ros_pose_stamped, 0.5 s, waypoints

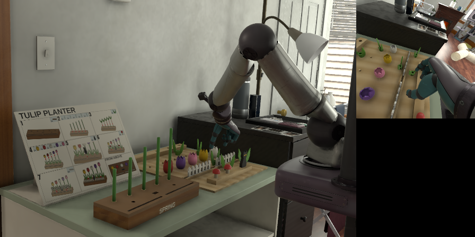R 491 -100 124, 35 -6 -93, -17 -98 0, 41, tips 15 8 125, 15 85 125, 6 43 74, -10 40 66, -22 39 60. Base. Camera -331 1245 495, 60 -78 -17, -79 -61 5
pose: {position: {x: 0.4910, y: -0.1001, z: 0.1241}, orientation: {x: 0.980, y: -0.086, z: 0.180, w: 0.015}}
gripper: {position: 0.0415}
thumb: {thumb_x: 0.0153, thumb_y: 0.0079, thumb_z: 0.1246}
index: {index_x: 0.0153, index_y: 0.0853, index_z: 0.1254}
middle: {middle_x: 0.0060, middle_y: 0.0434, middle_z: 0.0741}
ring: {ring_x: -0.0097, ring_y: 0.0400, ring_z: 0.0661}
little: {little_x: -0.0215, little_y: 0.0394, little_z: 0.0597}
base: {forward: 0.0000, left: 0.0000, turn_left: 0.000}

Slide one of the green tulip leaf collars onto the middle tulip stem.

pose: {position: {x: 0.4863, y: -0.3019, z: 0.1010}, orientation: {x: 0.951, y: -0.251, z: 0.175, w: 0.046}}
gripper: {position: 0.0414}
thumb: {thumb_x: 0.0152, thumb_y: 0.0080, thumb_z: 0.1246}
index: {index_x: 0.0154, index_y: 0.0855, index_z: 0.1254}
middle: {middle_x: 0.0057, middle_y: 0.0435, middle_z: 0.0737}
ring: {ring_x: -0.0097, ring_y: 0.0402, ring_z: 0.0655}
little: {little_x: -0.0214, little_y: 0.0392, little_z: 0.0597}
base: {forward: 0.0000, left: 0.0001, turn_left: 0.000}
